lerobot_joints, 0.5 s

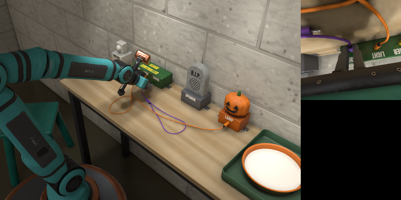R joints 6 -20 139 0 14 0, 563 -50 35, 73 -7 -68, 9 100 0, 11. Camera -369 -790 871, 62 49 -61, 61 -79 0
{"j1.pos": 5.7, "j2.pos": -20.1, "j3.pos": 139.0, "j4.pos": 0.0, "j5.pos": 14.0, "j6.pos": -0.4, "grip.pos": 10}

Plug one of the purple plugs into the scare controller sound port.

{"j1.pos": 4.8, "j2.pos": -19.9, "j3.pos": 139.0, "j4.pos": -7.8, "j5.pos": 13.9, "j6.pos": 8.9, "grip.pos": 0}
